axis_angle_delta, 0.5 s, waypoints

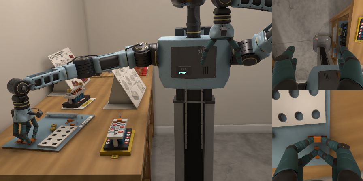R 426 -669 895, 0 0 -100, 99 -11 0, 14, tips 19 -15 130, 19 15 131, -19 5 127, -19 -6 127. L 308 101 1187, 0 0 -100, 0 -100 0, 112, tips 19 66 131, 19 -66 131, -19 -66 131, -19 66 131. Base. Camera 1398 17 1390, -94 -21 -28, -20 98 -5

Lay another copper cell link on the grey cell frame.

right position: -1.5 10.8 6.1; rotation: 0.00 0.00 1.00 30.8; gripper: 0.0; thumb: 0.0 1.5 -0.6; index: 0.0 -2.2 -1.0; middle: 0.0 -1.2 -0.6; ring: 0.0 1.3 -0.6
left position: -0.1 0.0 0.0; rotation: -0.64 -0.77 -0.03 0.1
base: 0.0 0.0 0.0
